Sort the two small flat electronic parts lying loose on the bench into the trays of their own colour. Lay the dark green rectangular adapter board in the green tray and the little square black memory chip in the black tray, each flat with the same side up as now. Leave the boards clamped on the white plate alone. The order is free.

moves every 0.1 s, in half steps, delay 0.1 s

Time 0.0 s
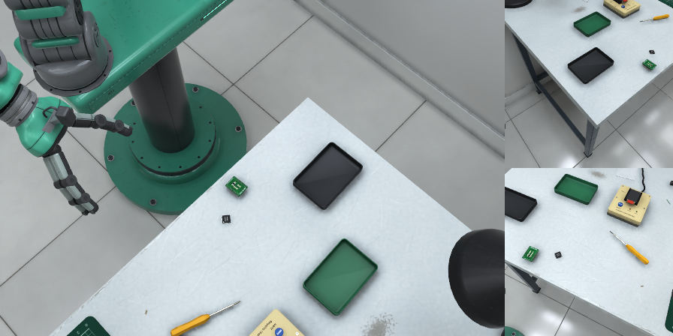C567 R442707340564572472471489405126t500425646i512574647m488574647e367636411 L538706441505564423400500494126t500575645i512426647m488426647e498642542

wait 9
R502502500
R511510504500502502500t500506500i500494500m500494500
R525522507t500512500i500489500m500489500
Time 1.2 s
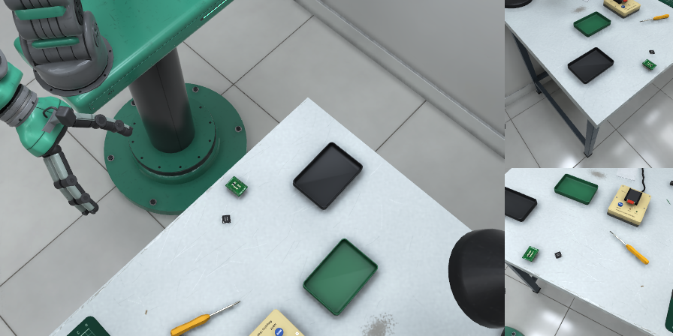C567 R443708341563573472471489405126t500426646i512573647m488573647e368636411 L538706441505564423400500494126t500575645i512426647m488426647e498642542

R540534512501504504500i500489500m500489500
R552544514501506504500t500510499i500489499m500489499
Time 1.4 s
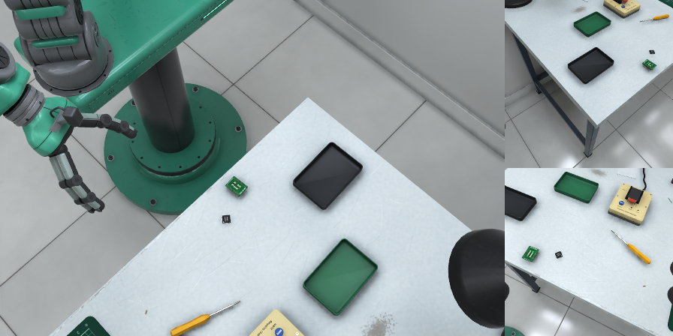C567 R446710341562573472470489405115t500433646i512566647m488566647e371636410 L538706440505564423400500494126t500575645i512426647m488426647e498642542

R560554518501508506500t500507500i500489500m500489500
R565560521501508506500t500506500i500489500m500489500
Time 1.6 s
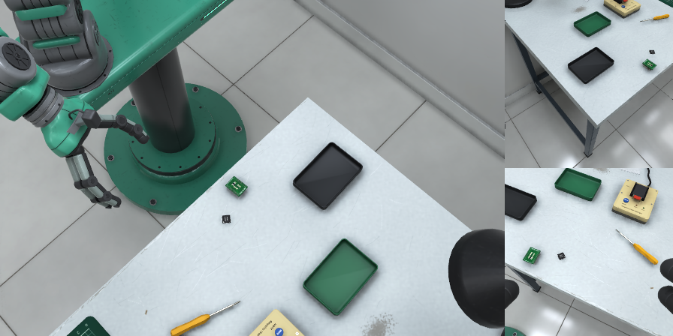C567 R452715343560574471468488406104t500439646i512559647m488559647e378636409 L538706441505564423400500494126t500575645i512426647m488426647e498642542

R566560519501508506500t500505500i500488500m500488500
R566560519501506506500t500506500i500489499m500489499
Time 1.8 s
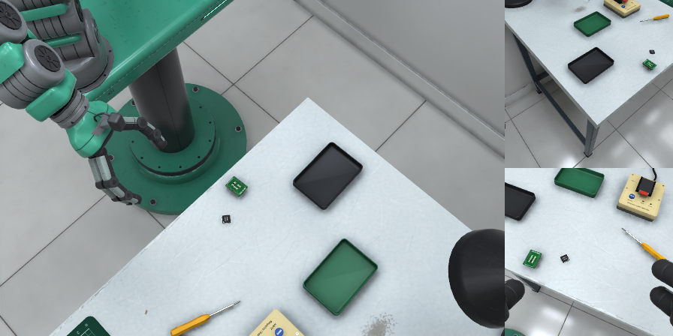C567 R460724345557576469465488407091t500443646i512551647m488551647e386636407 L538706441505564423400500494126t500575645i512426647m488426647e498642542

R565562521501506506500t500507500i500489494m500489494
R565562521501508506500t500508500i500488489m500488489
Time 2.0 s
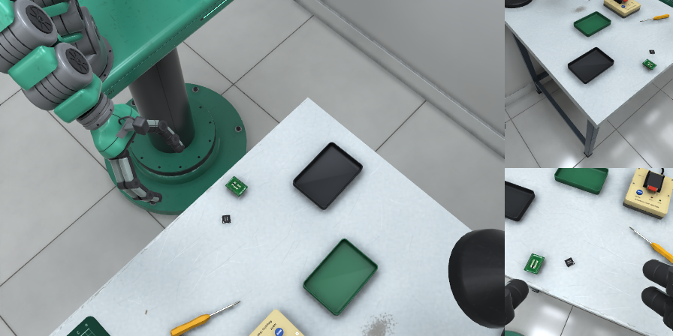C567 R466729347555578469464488407083t500446646i512546646m488546646e395637404 L538706440505564423400500494126t500575645i512426647m488426647e498642542

R564562518501508506500t500509499i500487485m500487485
R562564518501506506500t500509496i500489489m500489489
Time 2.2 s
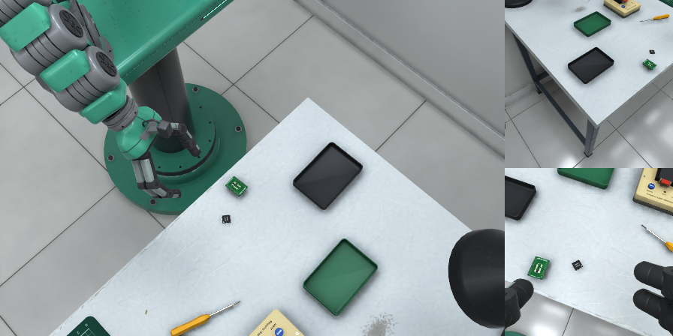C567 R474737350551580467461487409066t500452646i512535637m488535637e405638403 L538706441505564423400500494126t500575645i512426647m488426647e498642542

R562566518501506506500t500509492i500495494m500495494
R560566518501506504500t500509489i500497498m500497498
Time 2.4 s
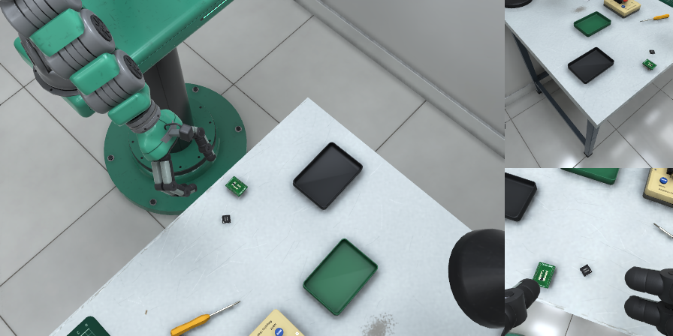C567 R479742351549581467460487409057t500456644i512530632m488530632e415640401 L538706441505564423400500494126t500575645i512426647m488426647e498642542

R560566518501506504500t500512487i500497499m500497499
R557570519501506506500t500511491
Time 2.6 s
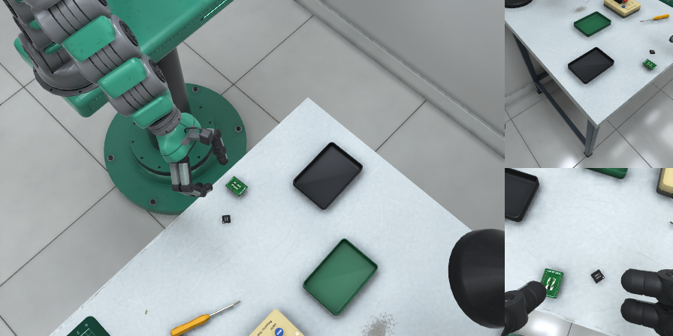C567 R485749352547582466458487410050t500462637i512529631m488529631e425643400 L538706440505564423400500494126t500575645i512426647m488426647e498642542

R552564516499506506500t500505499
R544556513499506504500t500502503i500494498m500494498
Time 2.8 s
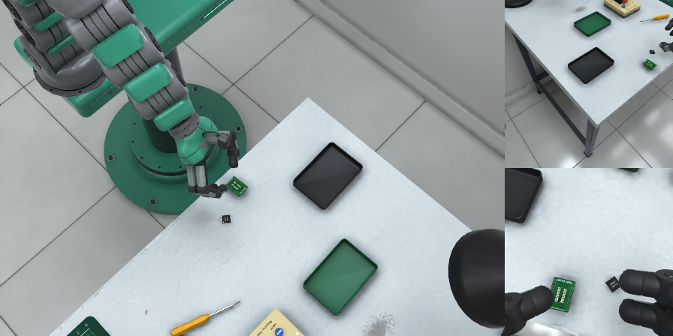C567 R493758355543583465456486411040t500470631i512527630m488527630e435647400 L538706441505564423400500494126t500575645i512426647m488426647e498642542

R533542510t500496501i500499500m500499500
R523528506500502500500t500500497
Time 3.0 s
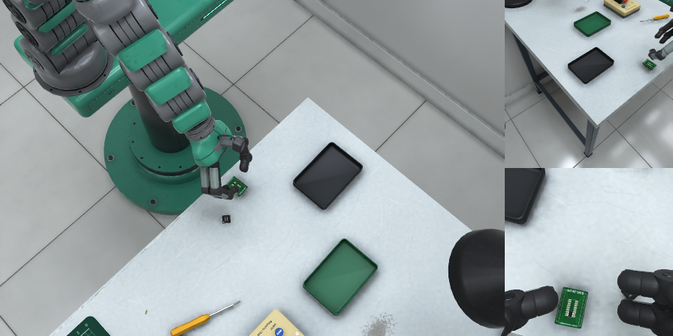C567 R496762356542584465455485412038t500470633i512525630m488525630e442650400 L538706441505564423400500494126t500575645i512426647m488426647e498642542

R511516504t500501496i500502501m500502501
hold
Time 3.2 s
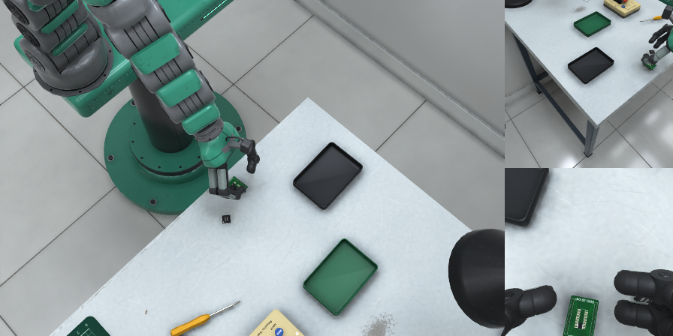C567 R498765356542584464455485412040t500469631i512526630m488526630e444651399 L538706441505564423400500494126t500575645i512426647m488426647e498642542

Rt500503499
Rt500502500
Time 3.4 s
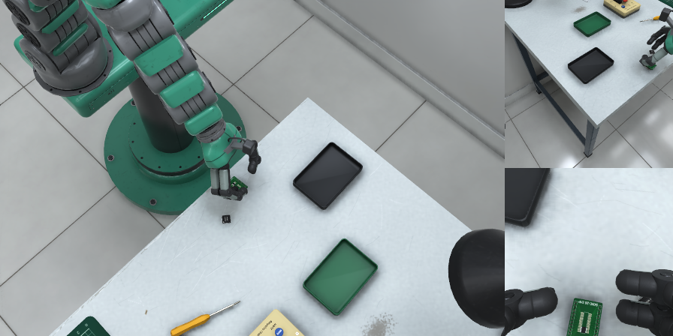C567 R498765356542584464455485412038t500471629i512526630m488526630e444651399 L538706441505564423400500494126t500575645i512426647m488426647e498642542

R500502500i500501500m500501500
R496512499
R494524501
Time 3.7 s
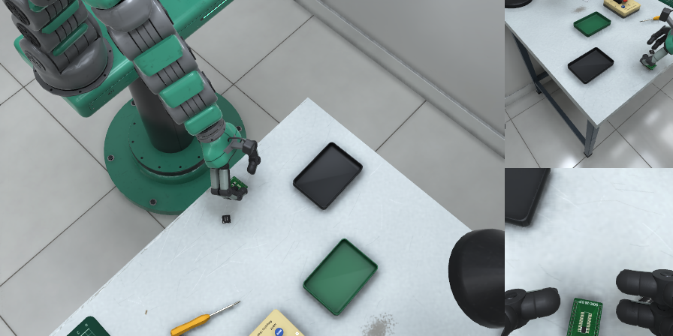C567 R497766356542584465455485412038t500472629i512527630m488527630e444652398 L538706441505563423400500494126t500575645i512426647m488426647e498642542

R492536500
R492542500
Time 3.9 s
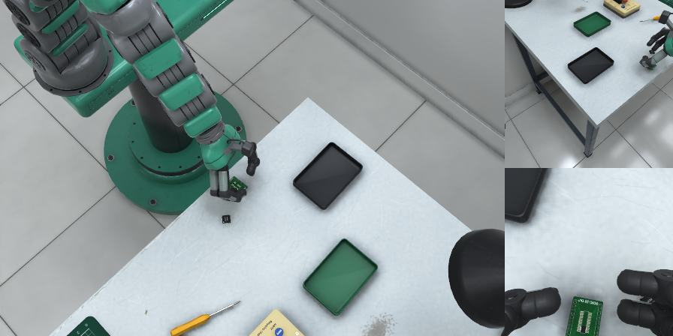C567 R497769357542584465455486412038t500472629i512527630m488527630e444654395 L538706441505563423400500494126t500575645i512426647m488426647e498642542

R494538499e521524488
R496530499502500502500e533518506
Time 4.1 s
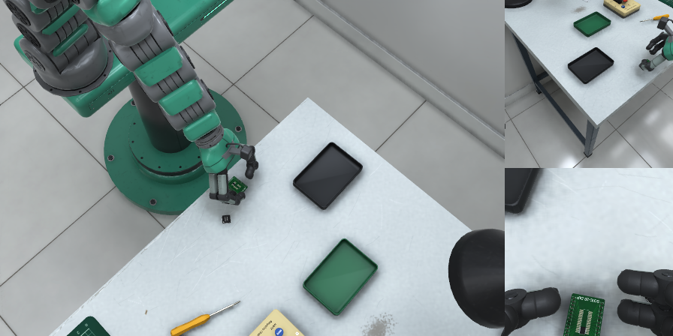C567 R496773356542584465455486412038t500472629i512527630m488527630e446657393 L538706441505563423400500494126t500575645i512426647m488426647e498642542

R498524500e531514510
R500518500e520512504
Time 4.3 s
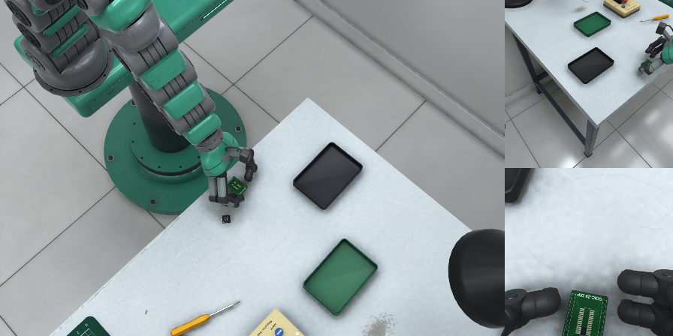C567 R496776356541584465455486412038t500472629i512527630m488527630e449659394 L538706441505564423400500494126t500575645i512426647m488426647e498642542

hold
R500502498
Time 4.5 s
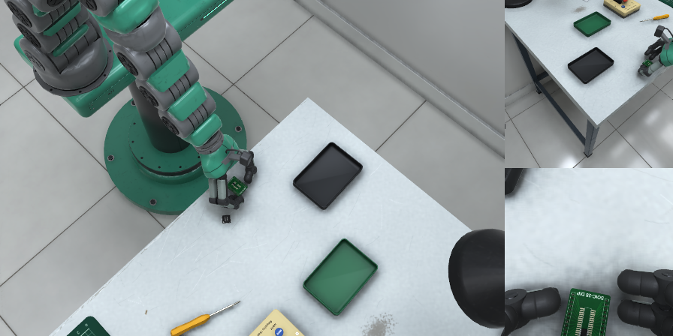C567 R496778356541584465455486412038t500472629i512527630m488527630e450660394 L538706441505564423400500494126t500575645i512426647m488426647e498642542

hold
hold
Rt500503500i500497500m500497500
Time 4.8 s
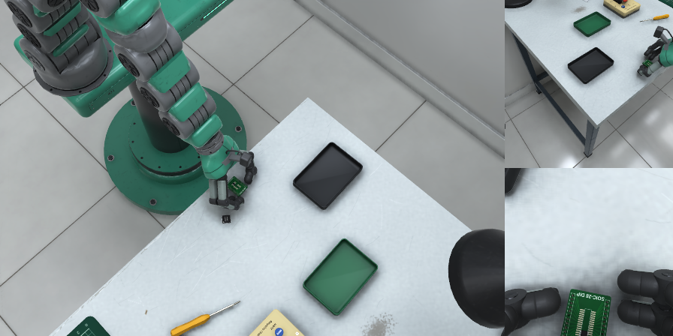C567 R496778356541584465455486412038t500472629i512527630m488527630e450660394 L538706441505564423400500494126t500575645i512426647m488426647e498642542

Rt500505500i500495500m500495500
hold
Ri500495500m500495500
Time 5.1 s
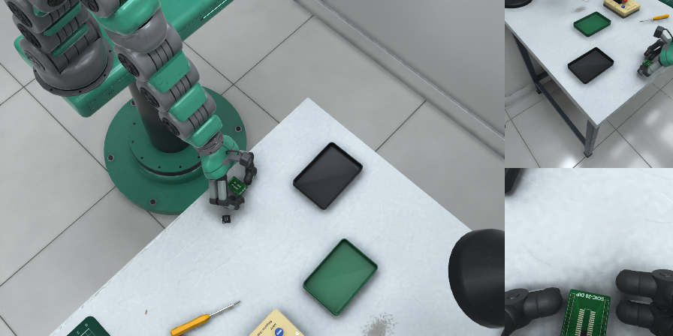C567 R496778356541584465455486412030t500476629i512523630m488523630e450660394 L538706441505564423400500494126t500575645i512426647m488426647e498642542

Rt500502500i500495500m500495500
Rt500502500i500495500m500495500
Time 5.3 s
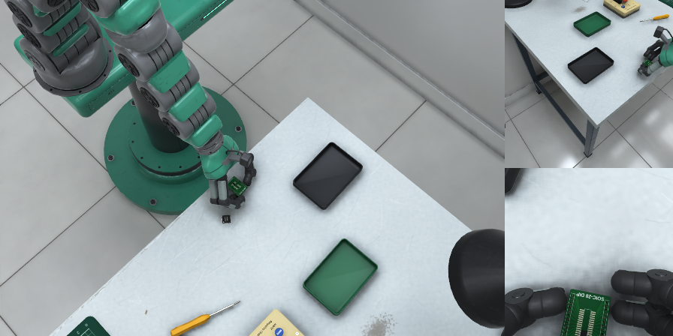C567 R496778356541584465455486412027t500477629i512521630m488521630e450660394 L538706441505564423400500494126t500575645i512426647m488426647e498642542

Rt500503500i500495500m500495500
Rt500498500i500495500m500501500
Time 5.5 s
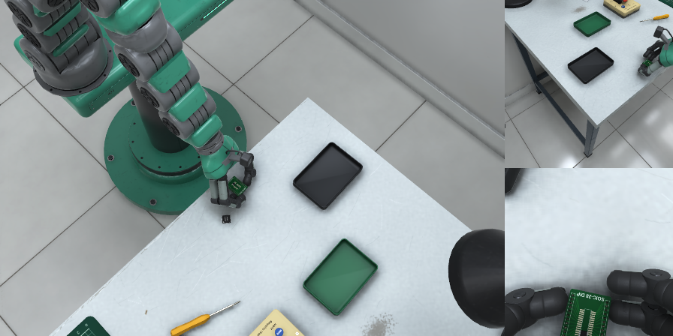C567 R496778356541584465455486412025t500477630i512519630m488520631e450660394 L538706441505564423400500494126t500575645i512426647m488426647e498642542

Ri500495500m500501500
Ri500495500
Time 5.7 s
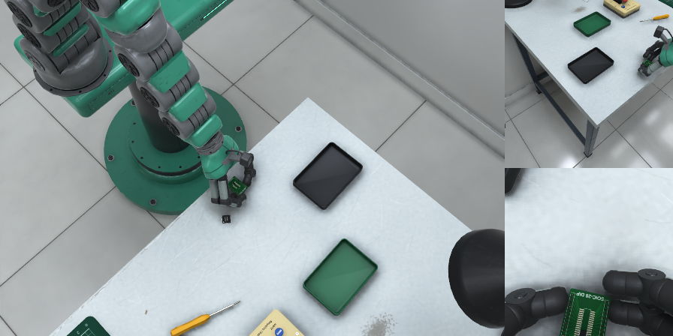C567 R496778356541584465455485412024t500477630i512516630m488520631e450660394 L538706441505564423400500494126t500575645i512426647m488426647e498642542

Ri500495500
Ri500495500
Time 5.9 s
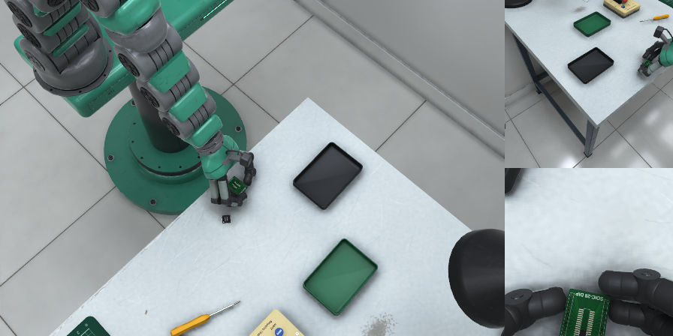C567 R496778356541584465455486412024t500476630i512513630m488520631e450660394 L538706441505564423400500494126t500575645i512426647m488426647e498642542

Ri500495500
Ri500495500
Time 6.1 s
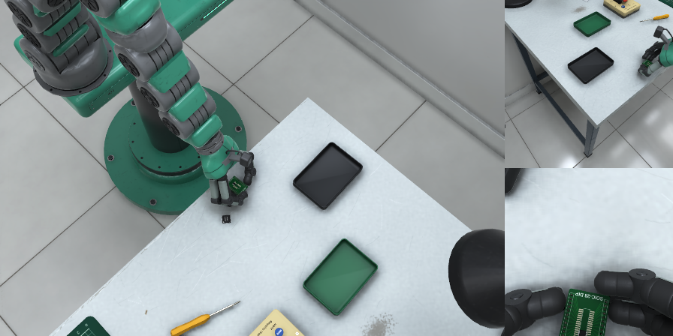C567 R496778356541584465455486412023t500475630i512510630m488520631e450660394 L538706441505564423400500494126t500575645i512426647m488426647e498642542

Ri500495500
Rt500504500i500500499m500499500
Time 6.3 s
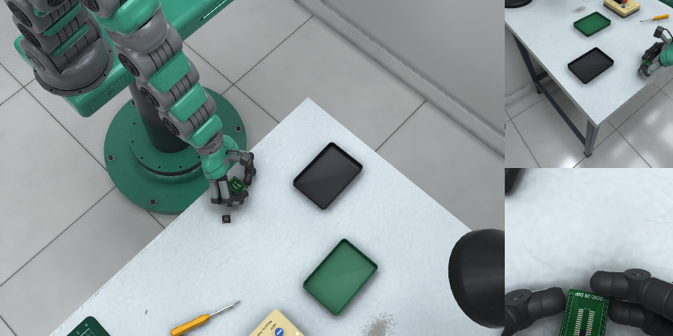C567 R496778356541584465455486412022t500475630i512508630m488520631e450660394 L538706441505564423400500494126t500575645i512426647m488426647e498642542

Rt500506499i500499499m500497499
Rt500508497i500498498m500495498
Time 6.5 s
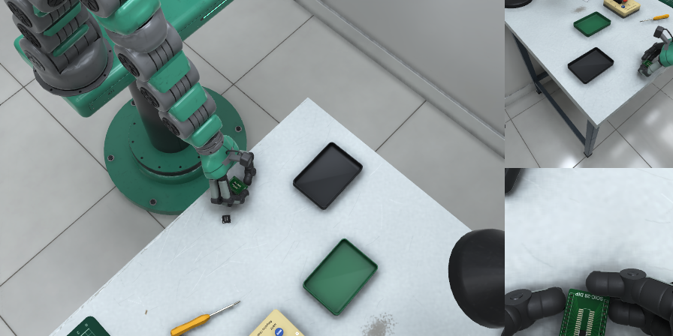C567 R496778356541584465455486412019t500478630i512507630m488520631e450660394 L538706441505564423400500494126t500575645i512426647m488426647e498642542

R500498500t500507497m500494498
R500492500t500506498i500497499
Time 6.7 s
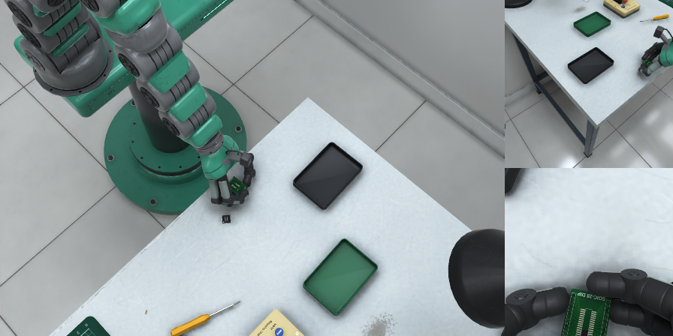C567 R496778356541584465455486412015t500480629i512505629m488520631e450660394 L538706441505564423400500494126t500575645i512426647m488426647e498642542

R498482502m500493498
R498466502i500498500
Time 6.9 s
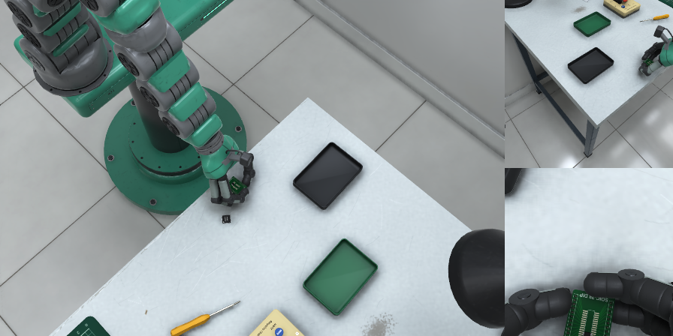C567 R496777356541584465455485412014t500481629i512504629m488520631e449658395 L538706441505564423400500494126t500575645i512426647m488426647e498642542

R503454496m500492497
R525452476500498500500t500505499i500498500
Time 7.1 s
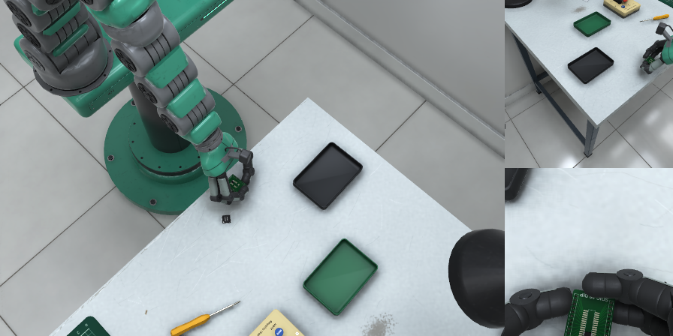C567 R496772356541584465455485412014t500481629i512504629m488520631e447655397 L538706441504564423400500494126t500575645i512426647m488426647e498642542

R549456455500494500500
R569470438500492500500
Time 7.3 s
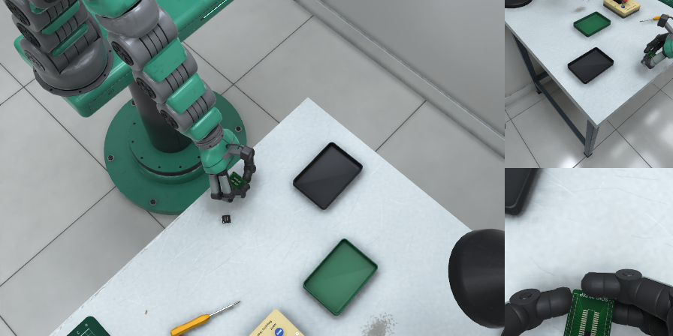C567 R499767353542584465456485411013t500481629i512503629m488519631e447653395 L538706440504564423400500494126t500575645i512426647m488426647e498642542

R577488429500492498500
R579498426500492498500t500505498i500498499m500491497
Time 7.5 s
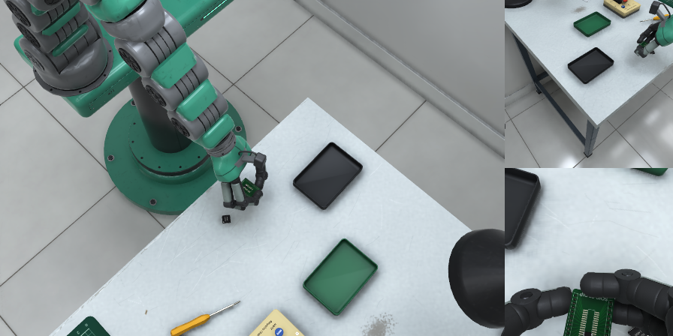C567 R507765346542584467459486410012t500482630i512503629m488519631e451654389 L538706441505563423400500494126t500575645i512426647m488426647e498642542

R580498424498490498500
R579502426498490500500
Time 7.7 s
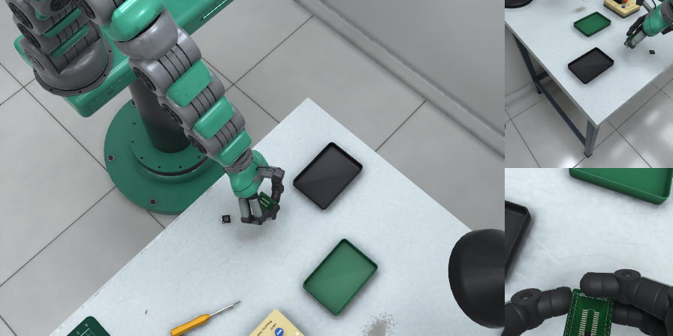C567 R517765337544584469463486408012t500481630i512502629m488519631e455656382 L538706441505563423400500494126t500575645i512426647m488426647e498642542

R582500424498492498500
R581506426498492500500
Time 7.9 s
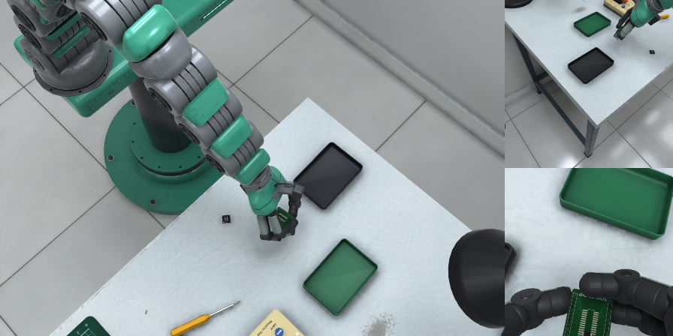C567 R526765329545584471465486407012t500481630i512502629m488518631e460660375 L538706441505563423400500494126t500575645i512426647m488426647e498642542

R581508426498490498500
R576514431498490498500
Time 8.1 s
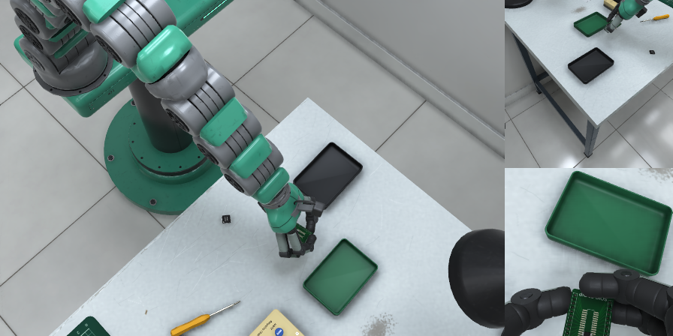C567 R532765323545585472468486406012t500481630i512502629m488518631e464664368 L538706441505563423400500494126t500575645i512426647m488426647e498642542

R569516436498492498500
R554514451
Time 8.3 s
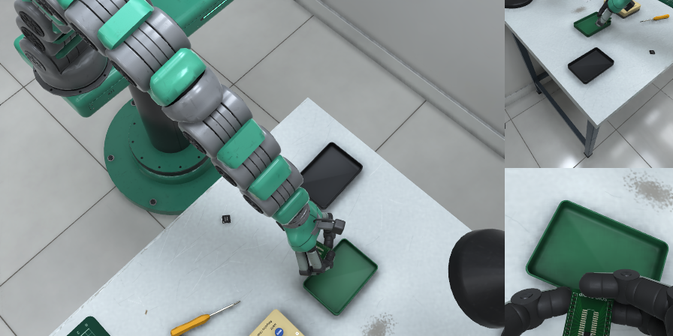C567 R540766315547584473471486405012t500481630i512502629m488518631e469669363 L538706441505563423400500494126t500575645i512426647m488426647e498642542

R537512464498496500500
R519508483
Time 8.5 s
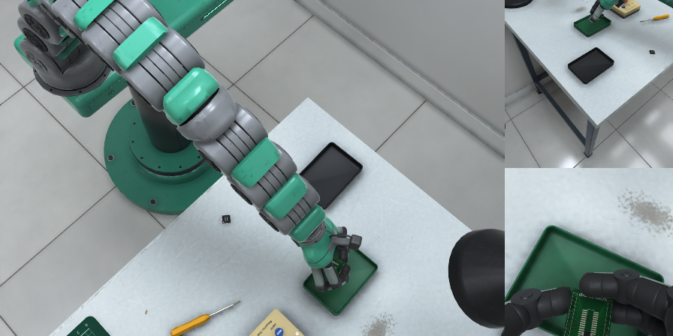C567 R545768311547584474472486405012t500481630i512502629m488518631e472673360 L538706441505563423400500494126t500575645i512426647m488426647e498642542

hold
hold
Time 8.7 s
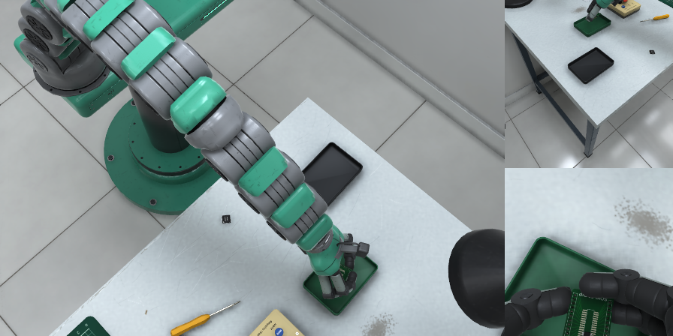C567 R547768309547584474474486405012t500481630i512502629m488518631e473674360 L538706441505563423400500494126t500575645i512426647m488426647e498642542

hold
R500514502
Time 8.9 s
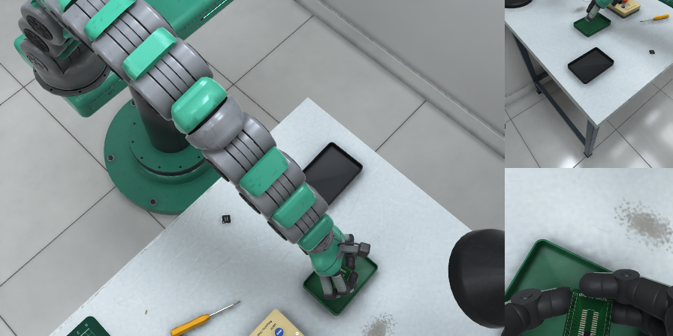C567 R547768309547584474473486405012t500481630i512502629m488518631e473674360 L538706441505564423400500494126t500575645i512426647m488426647e498642542

R499528504
R499534504
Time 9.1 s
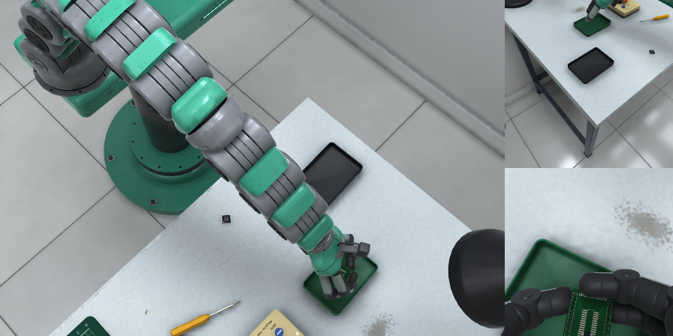C567 R547770309547584474473485405012t500481630i512502629m488518631e473675359 L538706441505564423400500494126t500575645i512426647m488426647e498642542

R500530502
R500522500
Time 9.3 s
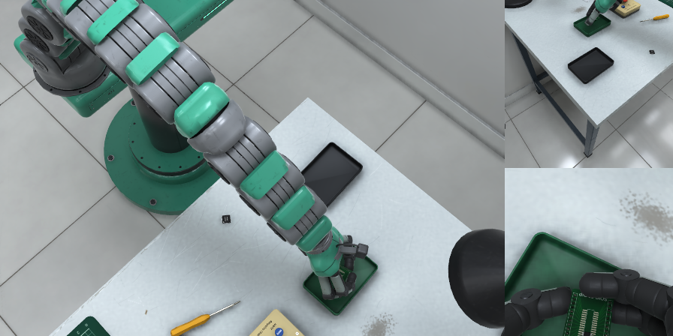C567 R547775310547584474473486405012t500481630i512502629m488518631e474677359 L538706441505564423400500494126t500575645i512426647m488426647e498642542

R502516498
R502508498
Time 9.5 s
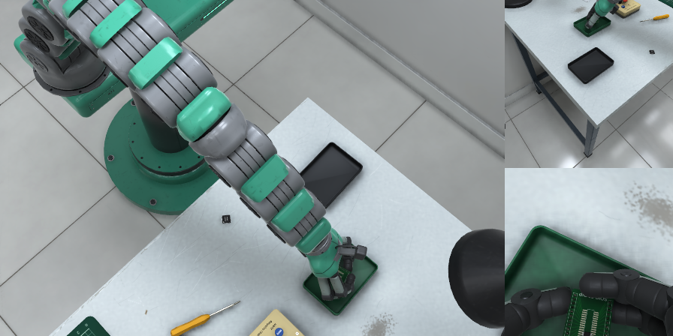C567 R547776310547584474473486405012t500481630i512502629m488518631e474679358 L538706441505564423400500494126t500575645i512426647m488426647e498642542

R500502500
hold
